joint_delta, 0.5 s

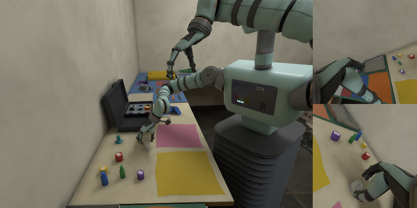R joints 32 69 -33 122 60 -90 97, 489 -309 45, 0 0 -100, 97 -25 0, 41, tips 13 13 104, 18 66 105, 3 67 105. L joints 134 37 -71 83 128 -118 115, 497 -39 448, 0 0 -100, -100 0 0, 81, tips 13 10 103, 18 -89 104, 3 -90 105. Torso joints 187. Base. Camera 836 326 548, -51 -77 -38, -82 56 -4

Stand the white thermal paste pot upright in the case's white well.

R487484490484465521491501t500499500i500500500m500500500 B500500500
